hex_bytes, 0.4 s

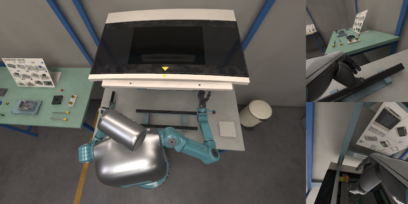R 302 959 544, 25 -92 30, -39 18 90, 28, tips 15 17 124, 15 77 125, 6 43 74. L -513 1221 541, 3 84 54, 100 0 -7, 24, tips 15 -27 125, 21 -66 126, 4 -66 126. Base. Camera 1336, -7 90 43, 100 8 0

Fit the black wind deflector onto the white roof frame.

800800800800800800B4F8008008008008008008008008007677F88E18117FF7E7C497FF7EC80080081880180C810800800800800
